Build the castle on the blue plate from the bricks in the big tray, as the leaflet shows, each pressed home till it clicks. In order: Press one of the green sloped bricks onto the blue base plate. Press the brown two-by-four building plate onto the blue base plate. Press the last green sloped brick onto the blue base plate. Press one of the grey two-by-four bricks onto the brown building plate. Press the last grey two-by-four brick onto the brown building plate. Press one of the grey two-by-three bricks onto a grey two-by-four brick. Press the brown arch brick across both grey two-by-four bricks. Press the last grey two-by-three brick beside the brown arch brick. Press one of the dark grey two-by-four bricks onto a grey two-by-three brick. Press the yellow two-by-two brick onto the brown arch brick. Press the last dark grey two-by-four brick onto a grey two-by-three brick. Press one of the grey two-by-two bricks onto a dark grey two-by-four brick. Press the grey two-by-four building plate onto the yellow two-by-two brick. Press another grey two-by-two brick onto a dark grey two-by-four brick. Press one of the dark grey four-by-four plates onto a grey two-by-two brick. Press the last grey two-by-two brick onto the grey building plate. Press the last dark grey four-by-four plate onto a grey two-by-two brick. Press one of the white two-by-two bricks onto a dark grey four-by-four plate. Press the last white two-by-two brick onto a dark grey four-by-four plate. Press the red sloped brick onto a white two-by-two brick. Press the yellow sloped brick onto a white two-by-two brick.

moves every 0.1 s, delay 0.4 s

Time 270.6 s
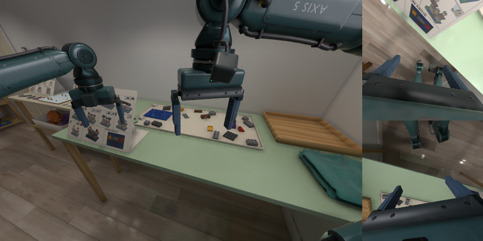C531 R514541309501600500402501480110e587498300 L432560344499600500598501519110e396522281

hold
R500498500 L500498500
R500493500e500493500 L500493500e500493500
R500486500e500485500 L500486500e500485500
R500480500e500480500 L500480500e500480500
R500476500e500479500 L500475500e501478500
R500474500e499478499 L500474500e501477500
R500478500e500479499 L500478500e501479500
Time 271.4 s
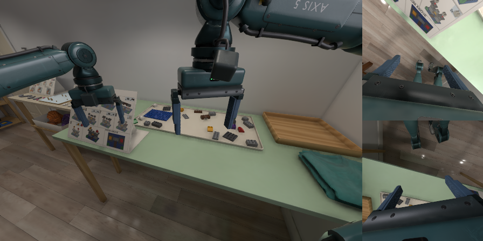C531 R514540309501600500402501480110e587498300 L432560344499600500598501519110e396522281

R500482500e500481500 L500482500e500481500
R500482500e500482501 L500482500e500482500
R500481500e500481500 L500481500e500482500
R500481500e500481500 L500481500e500481500
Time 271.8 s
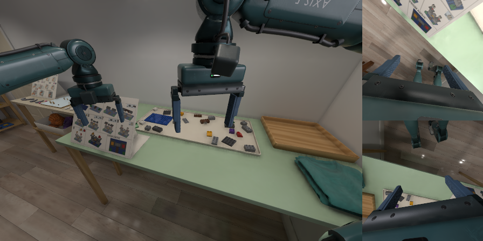C531 R514539309501600500402501480110e587499300 L432558344499600500598501519110e396522281

R500482500e500481500 L500482500e500481500
R500482500e500481500 L500482500e500481500
R500481500e500481500 L500481500e500481500
R500481500e500481500 L500481500e500481500
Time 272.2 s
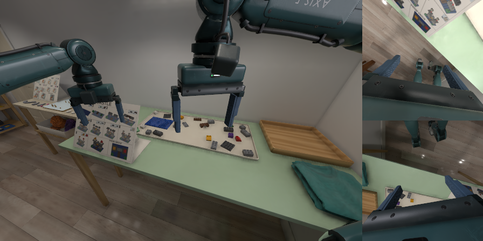C531 R514539309501600500402501480110e587499300 L432558344499600500598501519110e396522281

R500484500e501482501 L500484500e499482500
R500490500e501485501 L500490500e498486500
R500496500
hold
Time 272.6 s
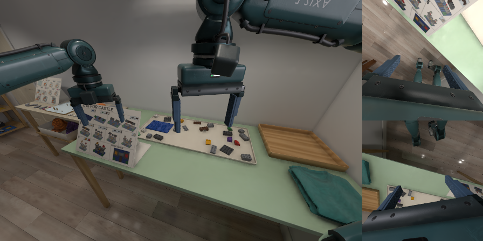C531 R514539309501600500402501480110e587499300 L432559344499600500598501519110e396522281

hold
R500499500
hold
L500499500 B501500499
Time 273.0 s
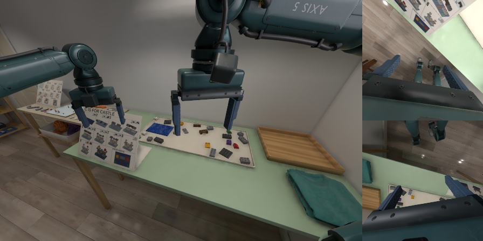C531 R514541309501600500402501480110e587498300 L432561344499600500598501519110e396522281

B508501494
B520502485
B533502475
B545502466
B553502460
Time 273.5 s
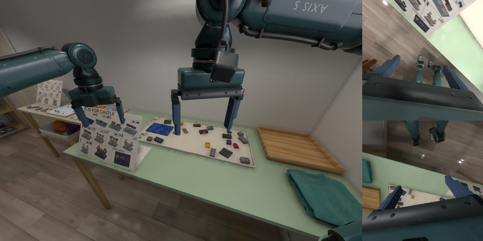C531 R514540309501600500402501480110e587498300 L432560344499600500598501519110e396522281

B559503456
B561503454
B560503454
B555502458
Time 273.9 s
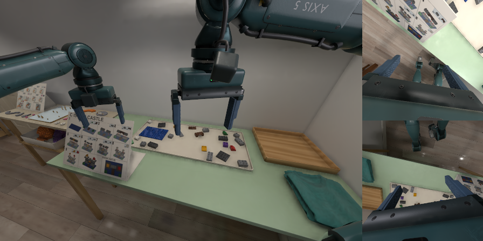C531 R514540309501600500402501480110e587498302 L432560344499600500598501519110e396522286

B548502463
B539502470
B528502479
B514501489
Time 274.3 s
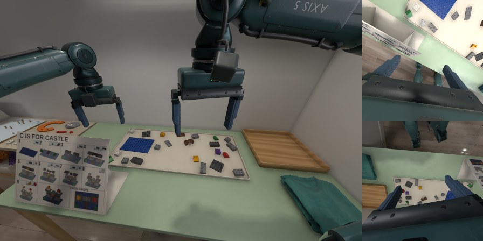C531 R514541309501600500402501480110e587498299 L432560344500600499598501519110e396522280

hold
hold
hold
hold
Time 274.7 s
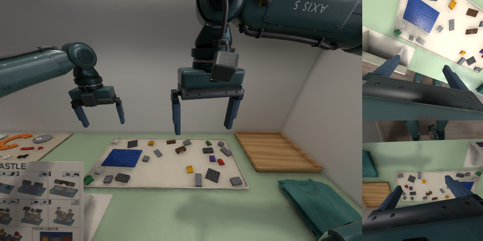C531 R514541309501600500402501480110e587498299 L432561344499600499598501519110e396522280

hold
hold
hold
B500500502
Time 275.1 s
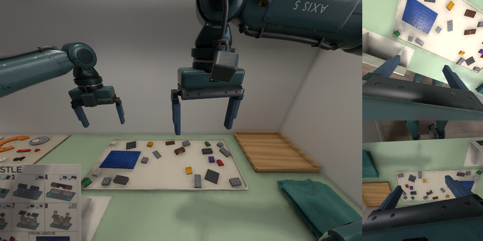C531 R514540309501600500402501480110e587498300 L432560344499600500598501519110e396522281

B499500507
B499501514
B499502521
B499502529
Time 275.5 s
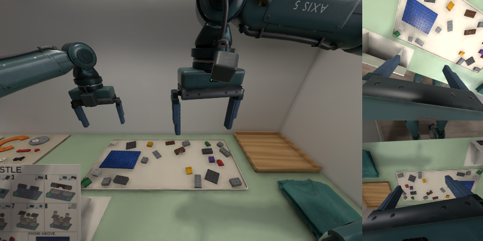C531 R514540309501600500402501480110e587498300 L432560344499600500598501519110e396522281

B498502536
B497502542
B497503548
B497503555
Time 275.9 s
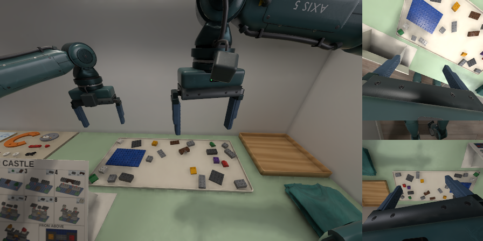C531 R514540309501600500402501480110e588498299 L432560344499600500598501519110e397522282

B497504560
B496504564
B496504568
B496504572
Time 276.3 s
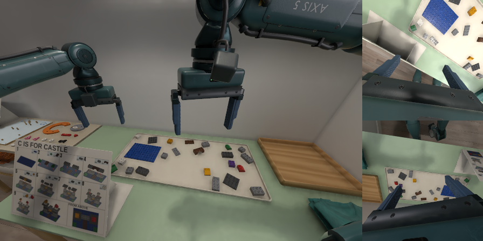C531 R514540309501600500402501480110e589498298 L432560344499600500598501519110e397522283

B496504575
B495504578
B495505580
B495505581
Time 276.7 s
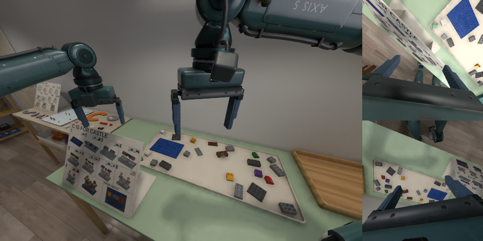C531 R514540309501600500402501480110e589498298 L432560344499600500598501519110e398522284

B495505581
B496505581
B496504581
B495504578
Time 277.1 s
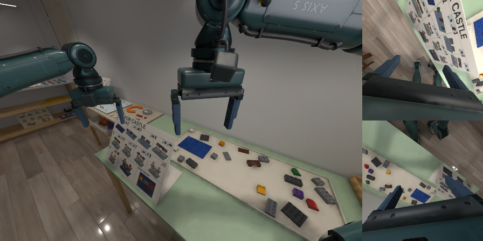C531 R514540309501600500402501480110e587498300 L432560344500600500598500519110e396522281

B495505576
B496505573
B496504569
B496503566
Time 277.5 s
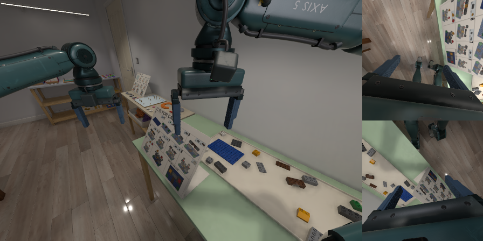C531 R514540309501600500402501480110e589498297 L432560344500600500598500519110e398522284

B496503562
B497503556
B497503551
B498503545
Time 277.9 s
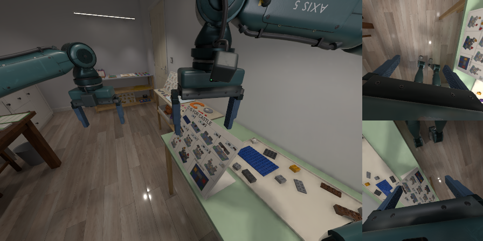C531 R514540309501600500402501480110e589498298 L432560344500600500598500519110e398522283

B498503538
B498502531
B499501524
B499501517
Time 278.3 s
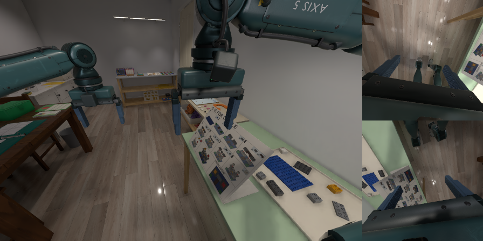C531 R514540309501600500402501480110e588498298 L432560344500600500598500519110e397522282

B499501509
B500499503
B500493500
B500485500
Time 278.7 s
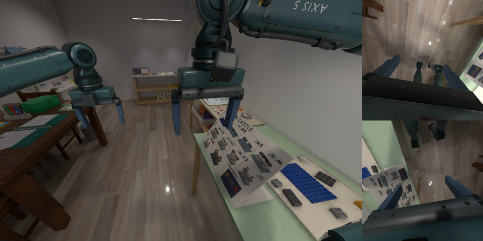C531 R514540309501600500402501480110e587498299 L432560344500600500598500519110e396522281

B500478500
B500473500
B500471500
B500474500
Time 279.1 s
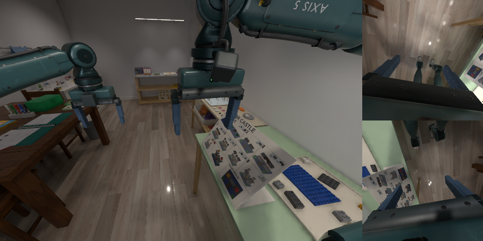C531 R514540309501600500402501480110e586498300 L432560344500600500598500519110e396522280

B500479500
B500486500
hold
hold
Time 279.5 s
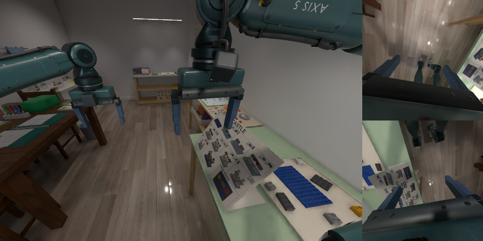C531 R514540309501600500402501480110e585498299 L432560344499600500598501519110e394522280

hold
hold
hold
hold
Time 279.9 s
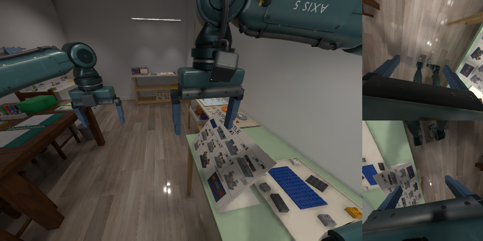C531 R514540309500600500402500480110e587498300 L432560344499600500598501519110e396522281

hold
hold
R501500500500501500500
R502502501499503501500
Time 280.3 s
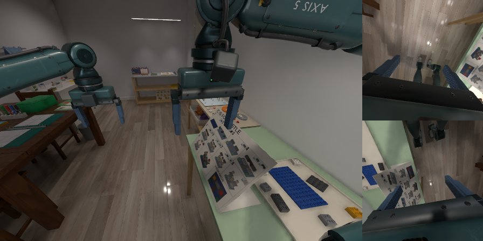C531 R514540309501600500402501480110e587498300 L432560344499600500598501519110e396522281

R503503502497506501500
R505505503495509501500
R507506504494512502500e508511504
R509508505492515502500e511514504
R511510505491518502500e513515503
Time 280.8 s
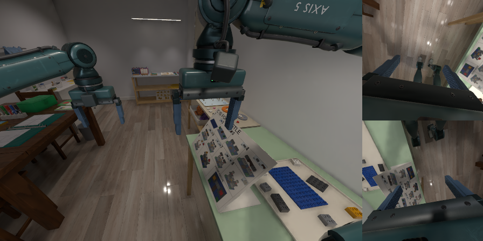C531 R514541310500600498401499485110e588499300 L432560344499600500598501519110e396522281

R512512506489522501500e515518503
R514514506487525501500e516520502
R517516506486527500500e519522500
R519518506484529499500e520524498
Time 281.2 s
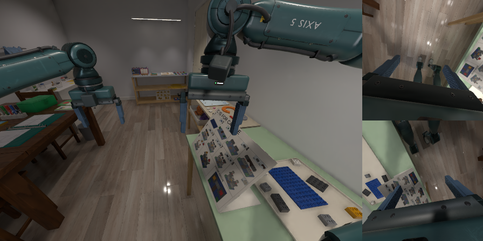C531 R518544311496599488400497505110e591503301 L432560344499600500598501519110e396522281

R520520505481532498500e521526496
R522522504479534496500e522527494
R524524503477535494500e523528491
R526526502475537492500e524530488
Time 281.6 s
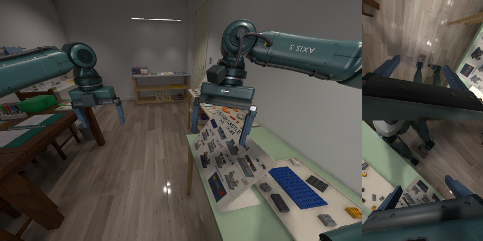C531 R525552314486594469413503549110e601515301 L432560344499600500598501519110e396522281

R527527500473538491500e524529484
R529529497471539489500e524526479
R531531494468539486500e523525476
R532530491465539485500e522525473
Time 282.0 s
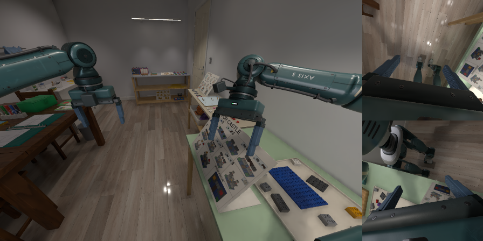C531 R534561316473583452445528579110e608524299 L432560344500600500598501519110e396522281

R534530489463539484500e522523468
R536530486462538482500e520519465
R537533481458537482500
R538531478456537483500
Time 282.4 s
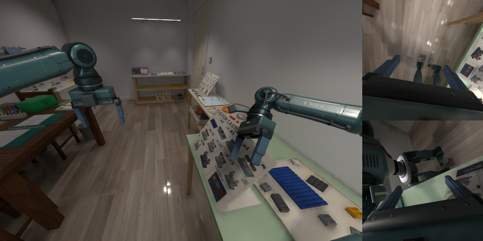C531 R548574314453564439504570571110e619536290 L432560344499600500598501519110e396522281

R539529474454536482500
R539528469452535483500
R542535460446535485500
R540526462447536490500e504491460 Le500500500
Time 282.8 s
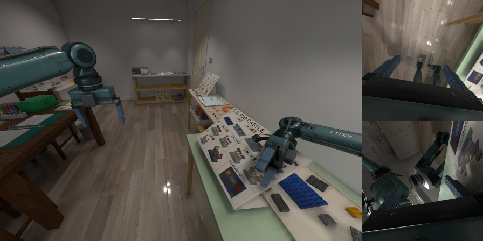C531 R564586307432543441552586503108e628545275 L432560344500600500598501519110e396522281

R538513463449533488500
R538514459449531486500
R502503503501499501500 L504500502
R495508513511490502500
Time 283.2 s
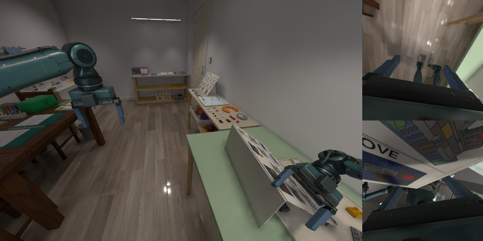C531 R581598294414529458551542425110e633546253 L432560344499600499598501519110e395522280

R494506514508492500500
hold
hold
hold
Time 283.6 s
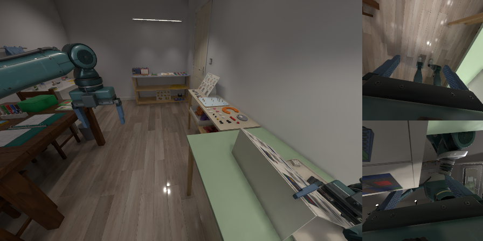C531 R589595286406520472532515406110e634541241 L432560345500600500598500519110e397522281

R501502501503497493460
R501504500508494487460
R501504499510493486460
R502503499510493486460
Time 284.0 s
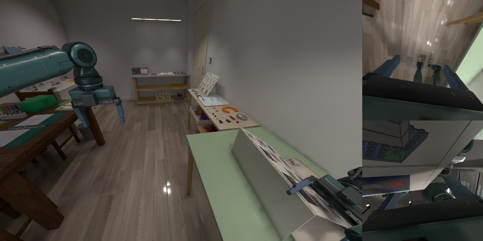C531 R586596289408522468536520409110e634542244 L432560345500600500598501519110e396522281

R503503500510494486460
R503503500510494486466
R504504500510493486500
R504504500510493485500e499501491
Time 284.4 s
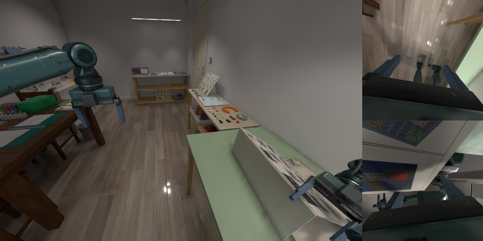C531 R587597289418545464549523416080e634541240 L432560344499600500598501519110e396522281

R504504500510494485500
R505504502510494486500
R505503502509494486500
R504503502510494486500
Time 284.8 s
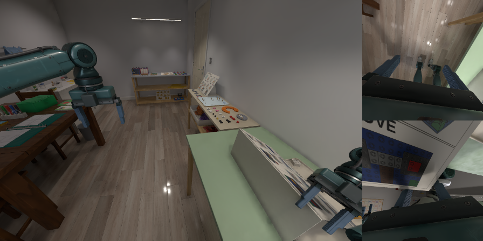C531 R588598288434567465563523425048e633540236 L432560344500600500598501519110e396522281

R504502502510493486500
R504501502510493486500
R504501502510493486500
R504501501510493486500e499502492
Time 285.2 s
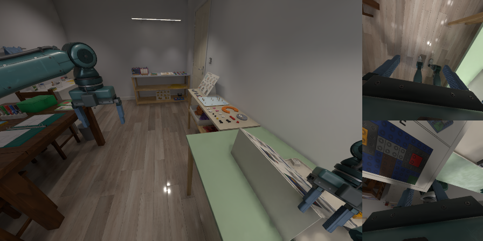C531 R590600289452583471572519434046e633539233 L432560344499600500598501519110e396522281

R504501502510493486500
R504501502510494486500
R504500502509494486500
R505499501509495487500
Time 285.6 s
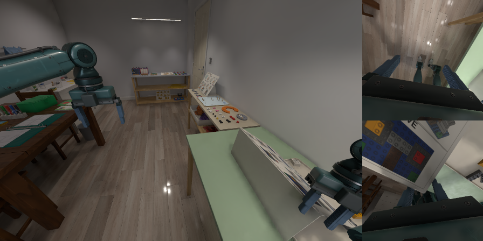C531 R592600290474595481582512445046e632538230 L432560344499600500598501519110e396522281

R512497493505503492500
R521496484502511497500
R527499479501516499500
R528504477500518500500e483496464
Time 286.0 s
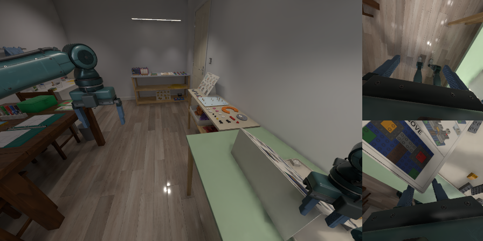C531 R594601290499600497589499454046e631538227 L432561344499600500598501519110e396522281

R529507476500518500500e482499466
R536510476499519498500e482497468
R539513476499520497500e483496476
R536512476499519497500e483497477
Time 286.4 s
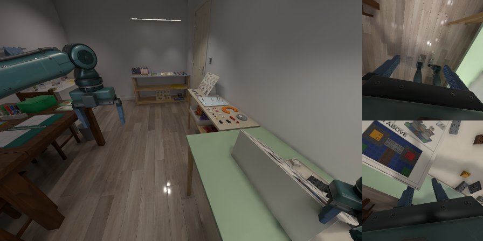C531 R603600284501600499579499439047e627535216 L432561344500600500598501519110e396522281

R535511476499519497500e485497482
R533511476498519497500e487492485
R526509481499515498500e491465501
R516505488499510500500e494436518
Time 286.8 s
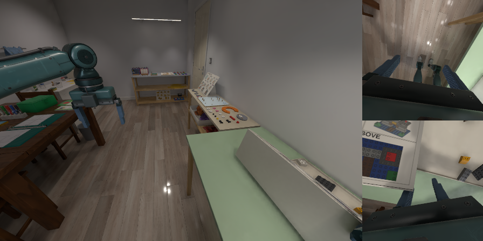C531 R615603273499600499561500421047e619535201 L432561344500600500598500519110e396522281

R511502491500507499500e494431532
R511503492500507499500e494447532
R514503489500508499500e495463528
R520505484500512499500e496478518
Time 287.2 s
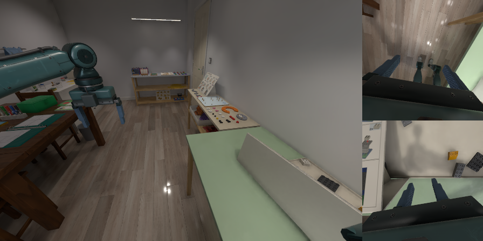C531 R626607264500600498540498408046e613527196 L432560344499600500598501519110e396522281

R526507479501516499500e498494505
R528508477501517500500e501504496
R528508476500517500500e502507493
R528508477500517499500
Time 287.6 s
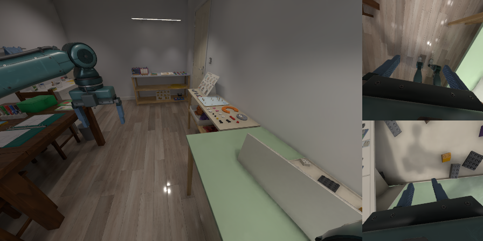C531 R632608260501600498528497404046e611503209 L432560344499600500598501519110e396522281

R528508477500518499500e504505501
R528508477500518500500e506503506
R529508476500517499500e507508502
R528508477500517499500e506515493
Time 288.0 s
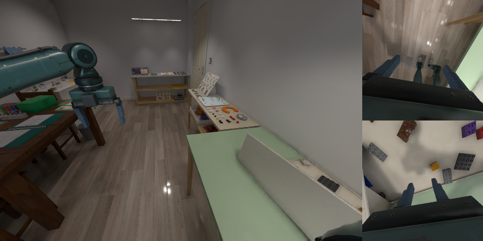C531 R646612249501600498499498400046e611504208 L432560344499600500598501519110e396522281

R528508476500518500500e506517493
R528508476500518500500e507517497
R528508477499517499500e507516498
R528508477499517499500
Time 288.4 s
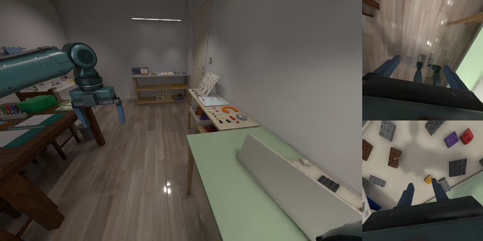C531 R658615239501600499475499403046e613506209 L432560344499600500598501519110e396522281

R528508476500518499500
R528508477500518499500
R528509477500517499500
R528511477500517499500
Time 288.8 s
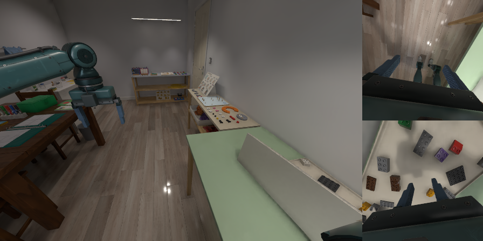C531 R670619229501600498449499414046e617514207 L432560344500600500598501519110e396522281

R527512477500517499500
R521513483500513499500
R514515488500509500500
R507513494499505500500
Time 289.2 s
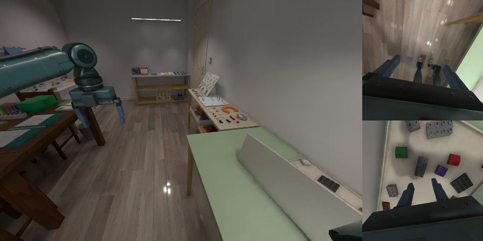C531 R683623219501600498428500431046e621524208 L432560344500600500598501519110e396522281

R503510499
R500505499
R500502500
hold
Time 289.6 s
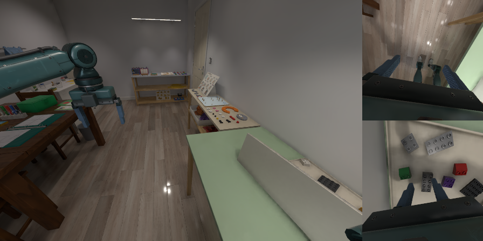C531 R691629212501600499416500445046e625536211 L432560344499600500598501519110e396522281

hold
hold
R500499500501496501478
R499498500502491501500
R499495500502487501500
